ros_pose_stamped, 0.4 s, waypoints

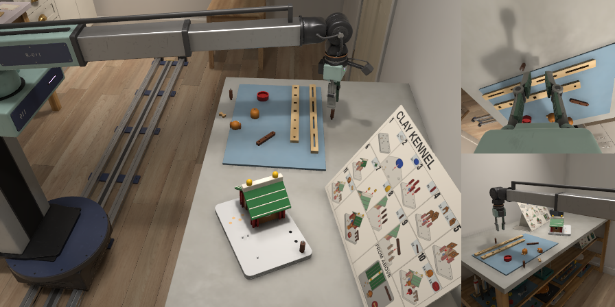R 1095 78 104, 6 -3 -100, -32 -95 1, 26. Camera 936 -1012 826, -12 74 -66, 99 12 -4
pose: {position: {x: 1.0949, y: 0.0784, z: 0.1037}, orientation: {x: 0.986, y: -0.161, z: 0.034, w: 0.009}}
gripper: {position: 0.0262}

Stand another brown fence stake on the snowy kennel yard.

pose: {position: {x: 1.1025, y: 0.1185, z: 0.0734}, orientation: {x: 0.987, y: -0.157, z: 0.035, w: 0.005}}
